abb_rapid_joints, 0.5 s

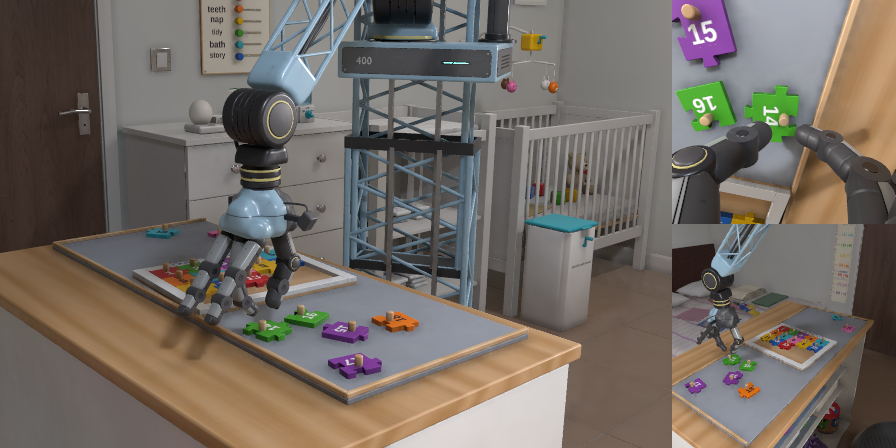R joints -12 72 -23 73 34 43 1, 858 -18 69, -1 0 -100, 92 -39 -1, 22, tips 0 -24 176, 30 124 157, 0 21 178, -30 122 159. Torso joints 765. Base. Camera 1973 451 480, -93 -29 -24, -30 95 1
MoveAbsJ [-12.2,71.8,-23.5,72.9,34.1,42.6,0.6], vmax, fine, tool0;
g_MoveTo 22.1;
Set_thumb [0.0,-24.0,175.6];
Set_index [30.3,124.4,157.0];
Set_middle [0.0,21.4,178.0];
Set_ring [-30.3,122.3,159.2];
Set_torso [765.0];
Set_base [0.0,0.0,0.0];

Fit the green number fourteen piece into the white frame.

MoveAbsJ [-11.9,72.8,-23.0,72.5,34.3,41.6,0.3], vmax, fine, tool0;
g_MoveTo 22.3;
Set_thumb [0.0,-23.9,175.7];
Set_index [30.3,123.9,157.7];
Set_middle [0.0,21.0,177.9];
Set_ring [-30.3,125.5,156.0];
Set_base [0.1,0.0,0.0];
